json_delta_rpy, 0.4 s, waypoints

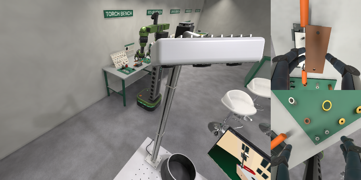R 409 -439 886, 0 0 -100, -50 -87 0, 126, tips 0 -75 146, 12 74 147, -12 74 147. L 526 -169 892, 0 -2 -100, 100 -1 0, 51, tips 0 33 145, 12 -34 146, -12 -34 146. Base. Camera -1017 1737 1866, 51 -62 -59, -77 -64 1

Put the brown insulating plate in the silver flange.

{"right": {"position": {"x": 0.0, "y": -0.2, "z": -0.1}, "rotation": {"roll": 0.0, "pitch": -0.1, "yaw": 0.0}, "index": {"index_x": 0.0, "index_y": -0.1, "index_z": 0.0}}, "left": {"position": {"x": -26.3, "y": -13.8, "z": -0.9}, "rotation": {"roll": -0.4, "pitch": 0.2, "yaw": 0.5}, "grip": 0.29, "thumb": {"thumb_x": 0.0, "thumb_y": -15.8, "thumb_z": -3.1}, "index": {"index_x": 0.0, "index_y": 14.6, "index_z": -2.9}, "middle": {"middle_x": 0.0, "middle_y": 13.3, "middle_z": -2.2}}, "base": {"forward": 0.1, "left": 0.0, "turn_left": 0.0}}
